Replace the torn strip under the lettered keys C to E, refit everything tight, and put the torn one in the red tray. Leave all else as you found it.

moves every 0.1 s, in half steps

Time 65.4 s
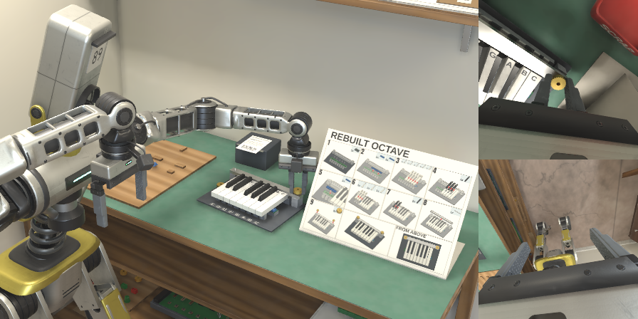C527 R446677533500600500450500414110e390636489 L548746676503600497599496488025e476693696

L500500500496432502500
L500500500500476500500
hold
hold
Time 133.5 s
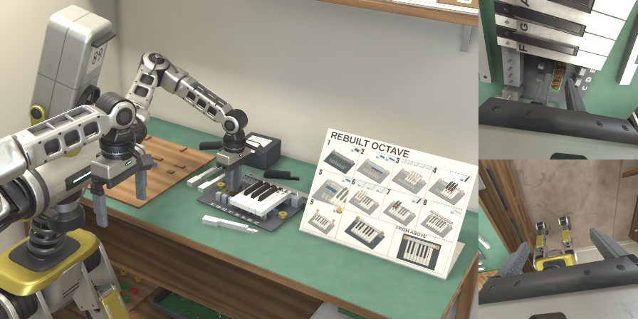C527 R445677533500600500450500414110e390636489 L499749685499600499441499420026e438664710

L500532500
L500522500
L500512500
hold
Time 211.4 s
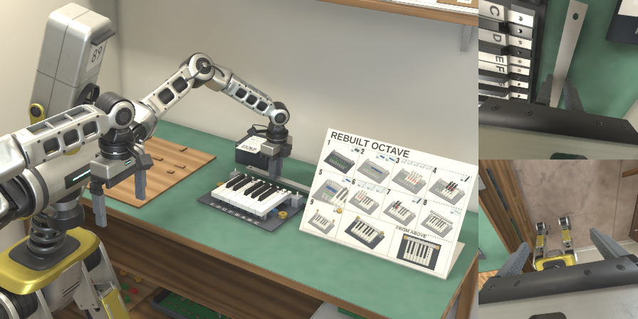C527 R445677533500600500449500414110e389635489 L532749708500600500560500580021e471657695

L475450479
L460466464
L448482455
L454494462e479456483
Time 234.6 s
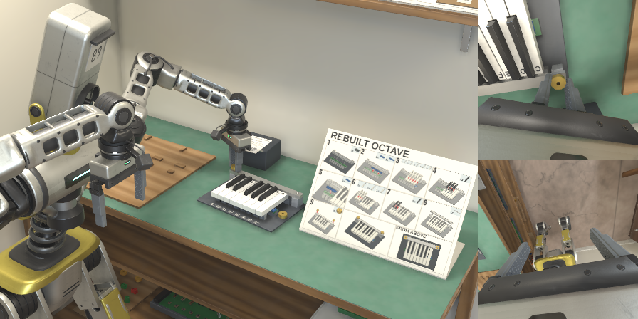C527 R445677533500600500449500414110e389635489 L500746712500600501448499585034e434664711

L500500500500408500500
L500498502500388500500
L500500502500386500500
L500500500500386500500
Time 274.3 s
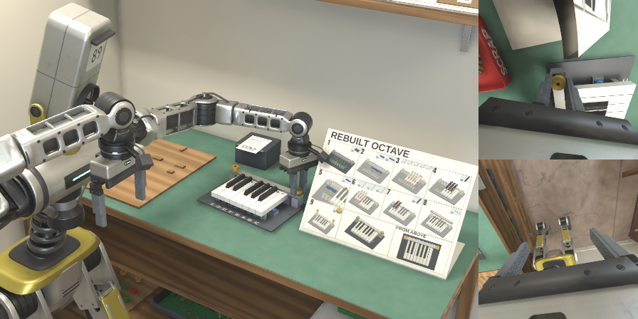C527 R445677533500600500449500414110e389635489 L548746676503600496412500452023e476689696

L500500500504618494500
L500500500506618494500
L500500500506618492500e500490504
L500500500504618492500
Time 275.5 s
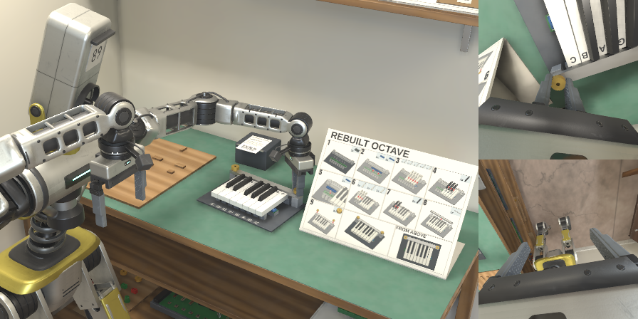C527 R445677533500600500449500414110e389635489 L548746676503600497468504595023e476689696

L500500500498450500508
L500500500496406502500
L502500498496386504500
L502500500496382504500
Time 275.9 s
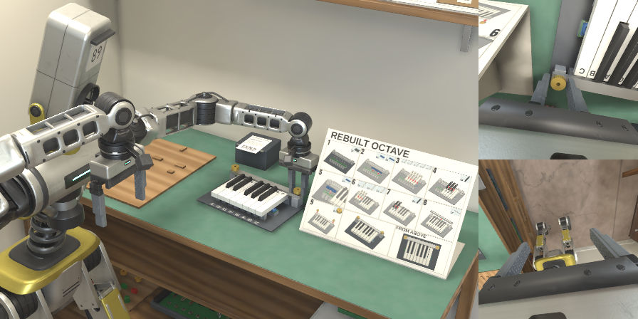C527 R445677533500600500449500414110e389635489 L548746676504600497421505562031e476689697

L500500500496382504500
L500498500496382504500
L500500500496382504500
L500502500496384504500
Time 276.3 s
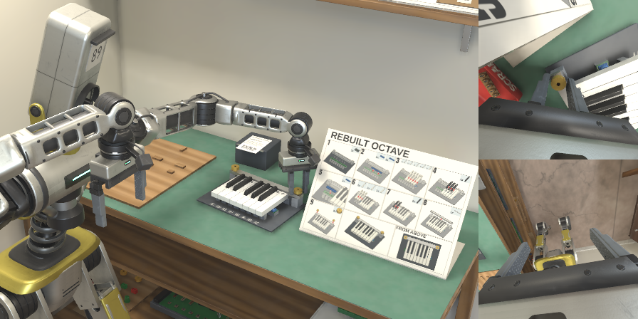C527 R445677533500600500449500414110e389635489 L548746676503600497403503477031e476689696

L500500500496384504500
L500498500496382504500
L500500500496382504500
L500500500496382504500
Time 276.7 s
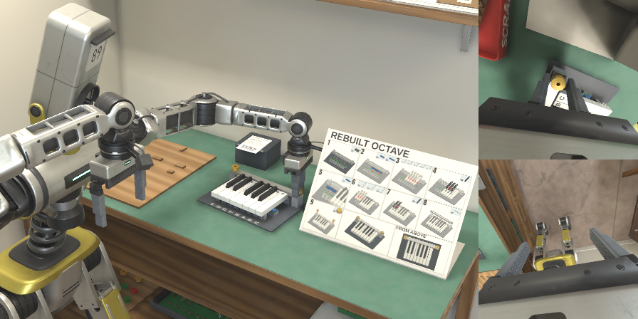C527 R445677533500600500449500414110e389635489 L548746676503600497467498406031e476690696

L500500500496382504500e500494502
L500500500496382504500
L500500500496382504500
L498502500496384504500
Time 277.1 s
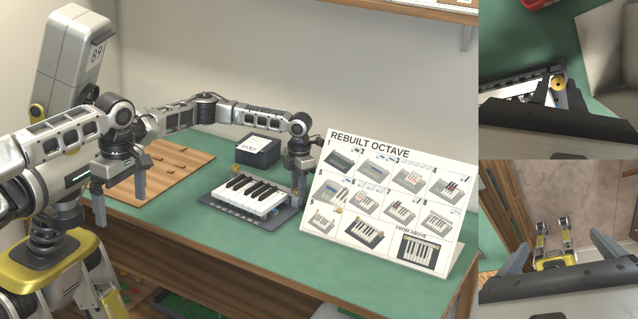C527 R445677533500600500449500414110e389635489 L548746676503600497553496415031e476689696

L500500500496384504500
L500498500496382504500
L500500500496382504500
L500500500496390504500
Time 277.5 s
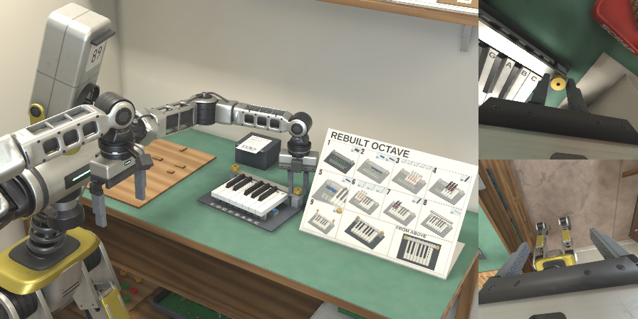C527 R445677533500600500449500414110e389635489 L548746677503600497599496488031e476689697

L500500500498432502500
L500500500500476500500
hold
L500500500
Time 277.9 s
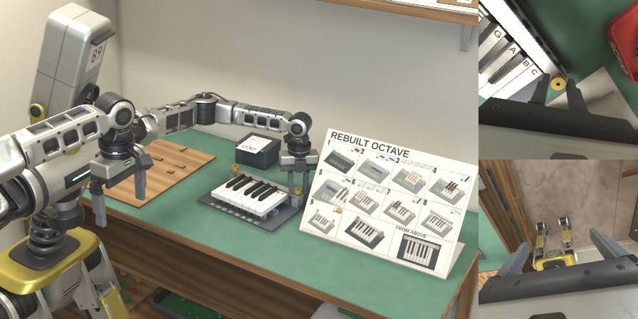C527 R445677533500600500450500414110e389635489 L548746677504600497600497508031e476689697

L500500500500510500469
L500500500502550498500
L500500498502594496500
L500500498504614496500
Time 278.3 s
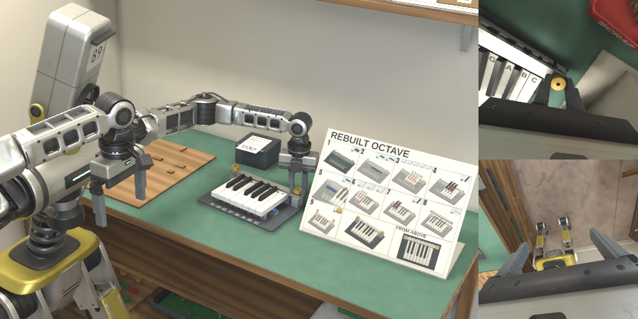C527 R445677533500600500450500414110e389635489 L548746677503600497592496461024e476689697

L500500498504618496500
L500500498502618496500
L500500500502618496500
L500500500502618494500
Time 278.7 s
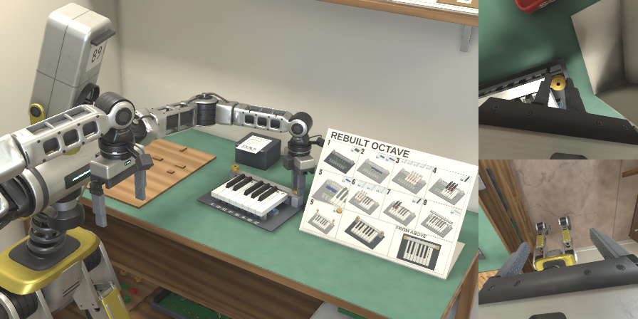C527 R445677533500600500450500414110e389635489 L548746677503600497538496407024e476690696

L500500500504618494500e500490504
L500500500504618496500
L500500500504618496500
L500500500504618496500
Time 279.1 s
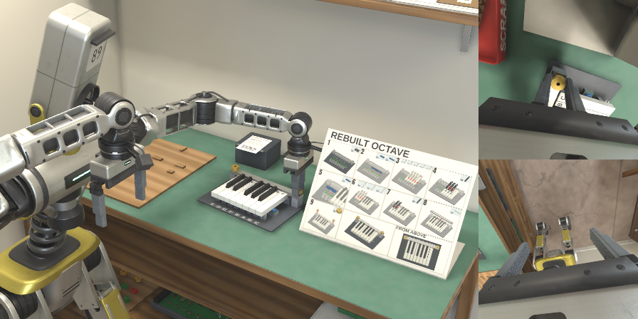C527 R445677533500600500449500414110e389635489 L548746676503600496451498413024e476689697

L500500500506618496500
L500500500506616494500
L500502500504618494500
L500500500504618494500
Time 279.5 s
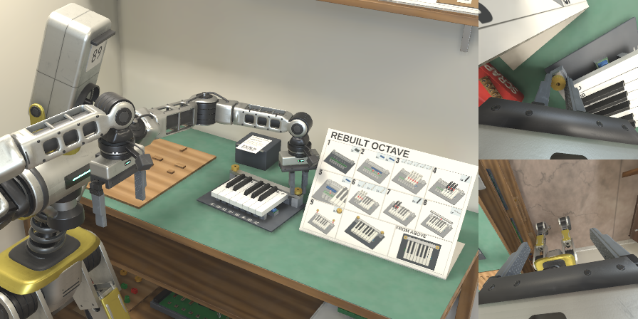C527 R445677533500600500449500414110e389635489 L548746676503600497400503494024e476689696

L500500500504618494500
L500500500504618494500
L502500500502618494500
L502500500502618494500
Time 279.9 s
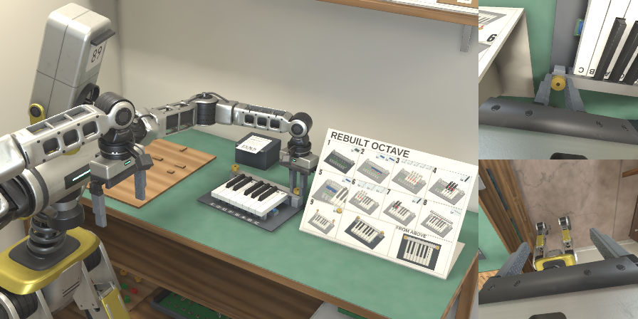C527 R445677533500600500449500414110e389635489 L548746676503600497433504574024e476689696

L502500500502608496500
L502500500502568496500
L500500500500524498500
hold
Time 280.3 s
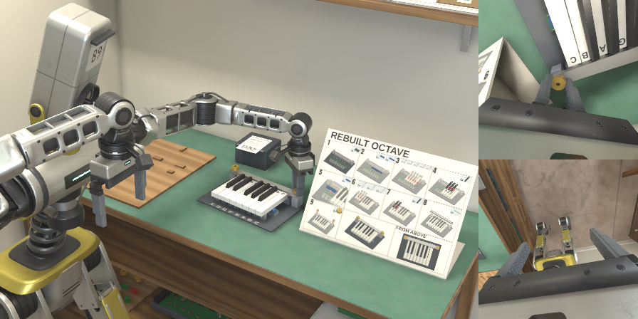C527 R445677533500600500449500414110e389635489 L548746677503600497469504595023e476689696

hold
L500500500498450502510
L500500500496400502508
L500500500494384502500
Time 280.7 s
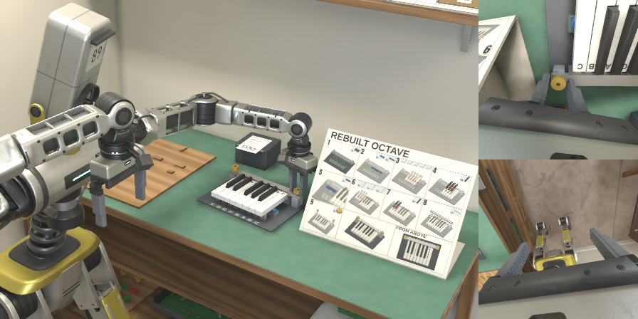C527 R445677533500600500449500414110e389635489 L548746676504600498437504577031e476689697

L500500500494384504500
L500500500496382504500
L500500498496382504500e504494500
L500500500496382504500
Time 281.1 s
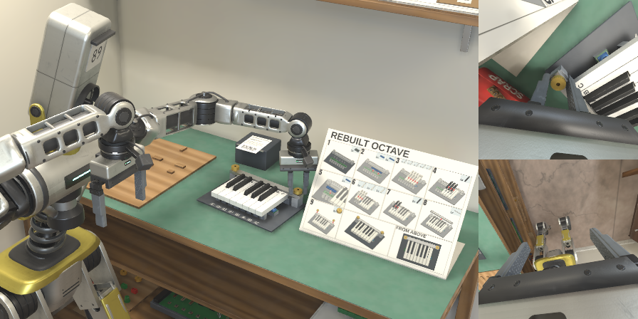C527 R445677533500600500449500414110e389635489 L548746676504600497401504488031e476689697

L500500500496382504500
L500502500496382504500
L500500500496382504500
L500500500496384504500
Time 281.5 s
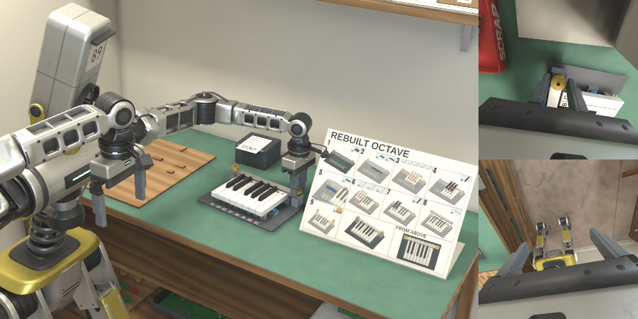C527 R445677533500600500449500414110e389635489 L548746676504600497447500415031e476689697

L500500500496384504500
L500500500494382504500
L500500500494382504500
L500500500496382504500
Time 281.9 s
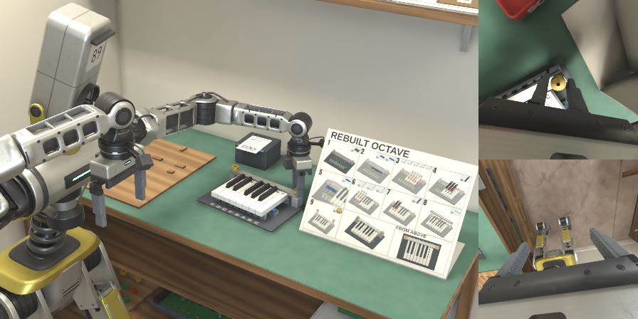C527 R445677533500600500449500414110e389635489 L548746677504600497533496406031e476689697

L500500500496382504500
L500500500496382504500
L500500500496384504500
L500500500496384504500
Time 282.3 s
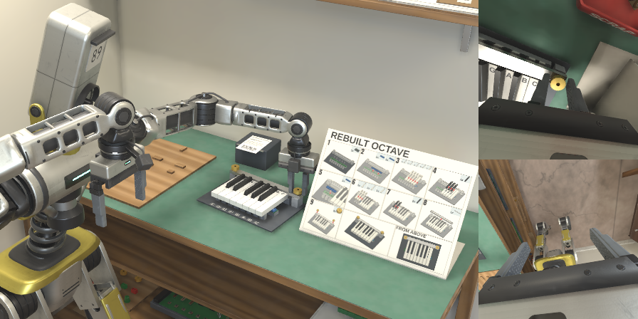C527 R445677533500600500449500414110e389635489 L548746676504600497594496466031e476689697

L500500500496390504500
L500500500498432502500
L500500500500476500500
hold
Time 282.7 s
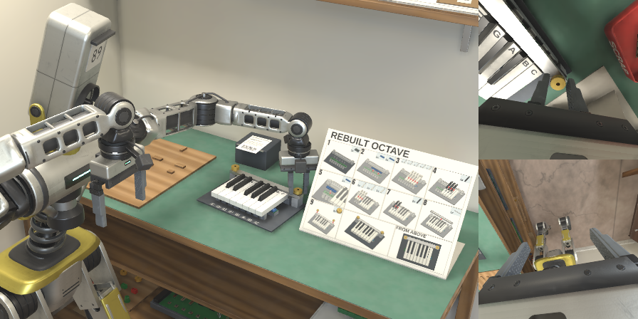C527 R445677533500600500449500414110e389635489 L548746676504600497600496508031e476690697

hold
L500500500502550498469
L500500500504600498500
L500500500504616496500e500494502
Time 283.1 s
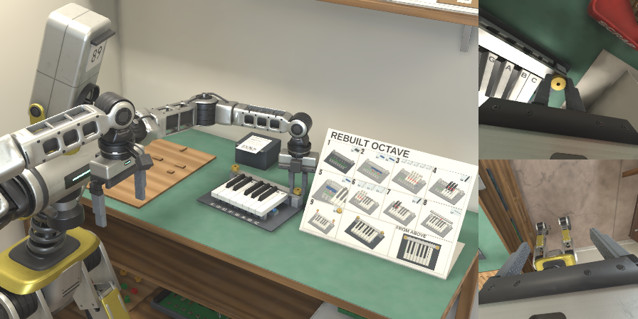C527 R445677533500600500449500414110e389635489 L548746676503600497592496461024e476690696

L500500500504618496500
L500500500504618496500
L500500500502618496500
L500500500502618494500
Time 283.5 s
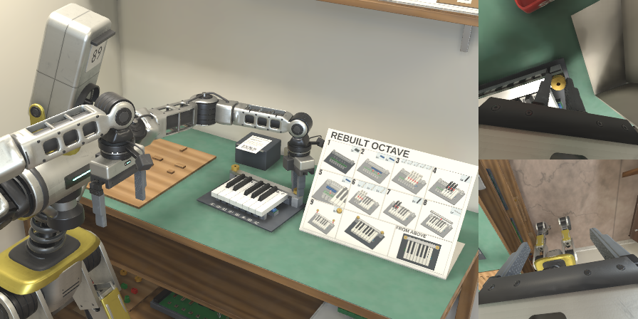C527 R445677533500600500449500414110e389635489 L548746676503600497527496404024e476689696

L500500500502618494500
L500500500504618496500
L500500500504618496500
L500500500504618496500
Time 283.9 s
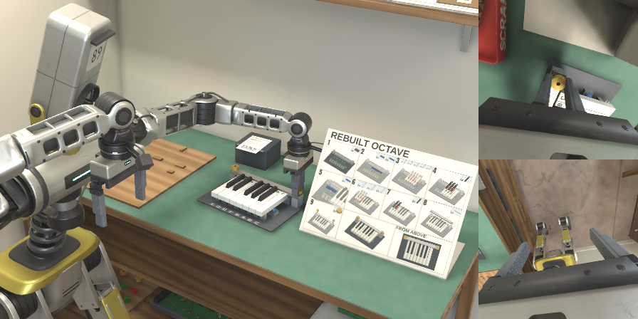C527 R445677533500600500450500414110e389635489 L548746677503600496452499412023e476689697

L500500500504620496500
L502500500504620494500
L502500498504622494500
L500500500506622494500
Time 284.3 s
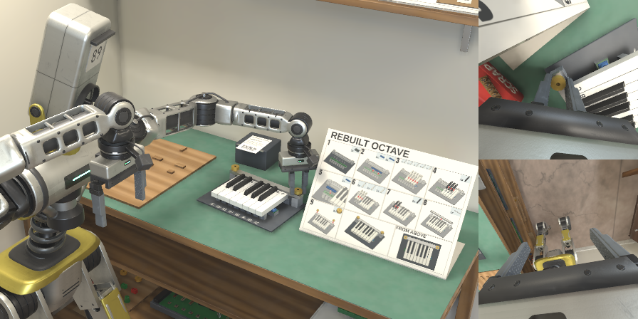C527 R445677533500600500449500414110e389635489 L548746676503600496402503482025e476689696

L500500500504612496500
L500500500502570498500
hold
L500500500500506498500
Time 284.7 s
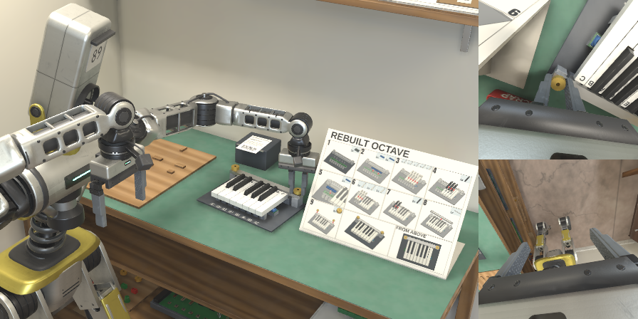C527 R445677533500600500449500414110e389635489 L548746676503600497406504534025e476690696

hold
L502500500500502498525
hold
hold
hold
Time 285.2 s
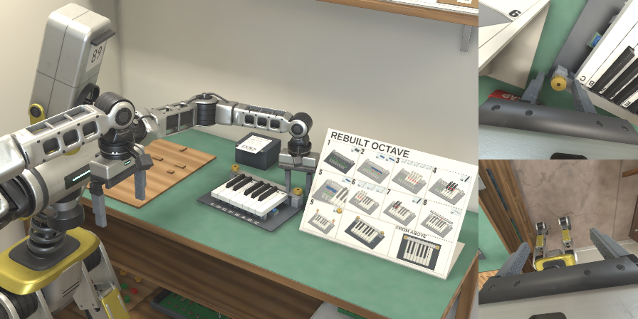C527 R445677533500600500449500414110e389635489 L548746676503600497406504535049e476690696

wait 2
L500498502
L500490502
L498478500
L494460498500492500500
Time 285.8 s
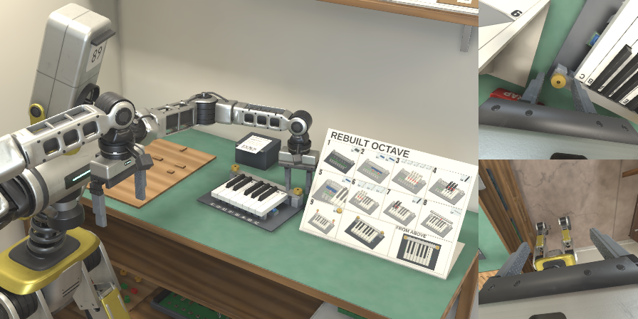C527 R445677533500600500449500414110e389635489 L548744677504600497406505535049e476689697

L488450497500478502500
L474452495500456502500
L460458492500436504500
L450466490498422504500
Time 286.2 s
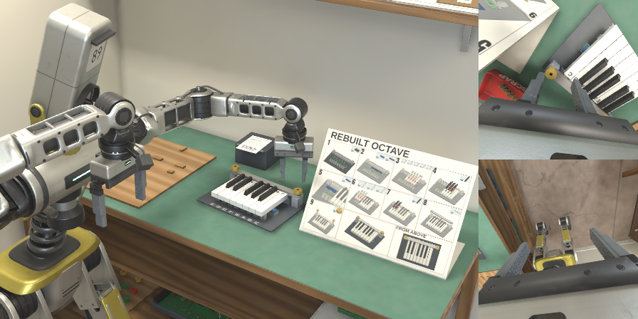C527 R445677533500600500449500414110e389635489 L542734675503600498400503504049e472685700

L446470489498414504500
L446470489500410506500
L446470489500410506500e469480519
L446470489500410504500e465482518
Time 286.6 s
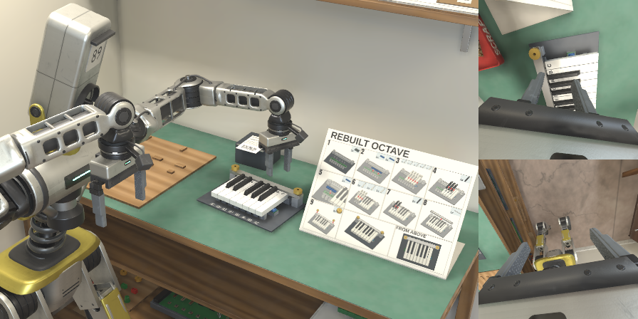C527 R445677533500600500449500414110e389636489 L531727673502600499419501442049e465678704

L447470487500410502500e465480516
L448472490500414504500e469480513
L452476490500420504500e471484511
L464480492500440502500
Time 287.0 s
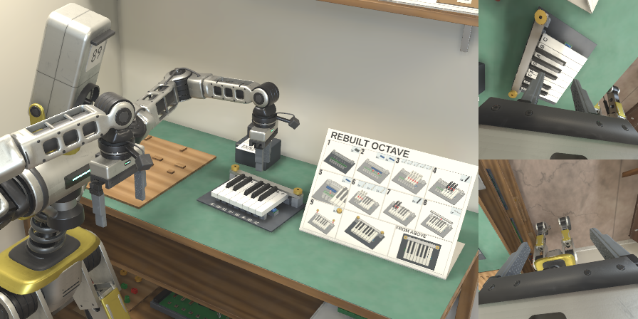C527 R445677533500600500449500414110e389635489 L519721671500600500471500404049e457674708

L478488495500462502500
L490494498500480502500
hold
hold
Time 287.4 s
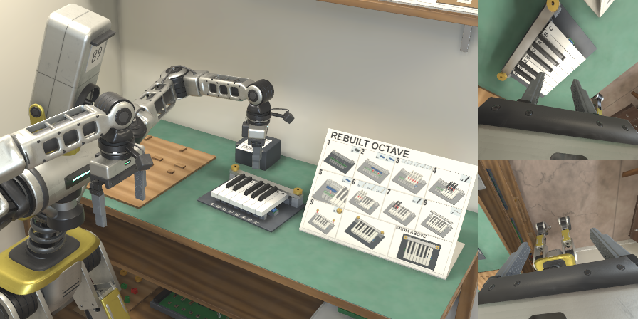C527 R445677533500600500449500414110e389636489 L516719670500600500489500401049e456673708

hold
hold
hold
hold
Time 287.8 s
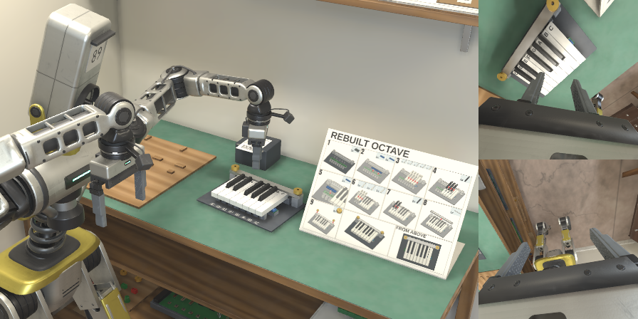C527 R445677533500600500450500414110e389636489 L516719670499600500489500401049e456673708

hold
hold
